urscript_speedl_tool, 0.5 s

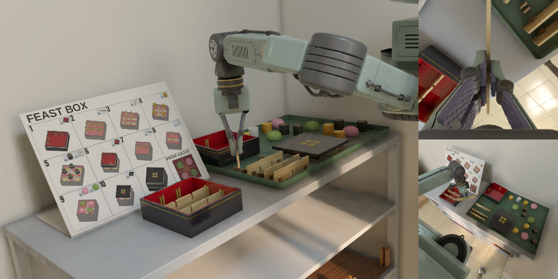R 34 342 1104, 1 100 -3, 100 -1 0, 3. Base. Camera 458, -3 28 96, 100 10 0

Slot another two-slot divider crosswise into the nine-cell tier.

speedl(in_tool([-0.094, -0.098, -0.011, -0.04, -0.04, -0.72]), a=5)
rq_move(255)
set_base([0.000, 0.000, 0.000])
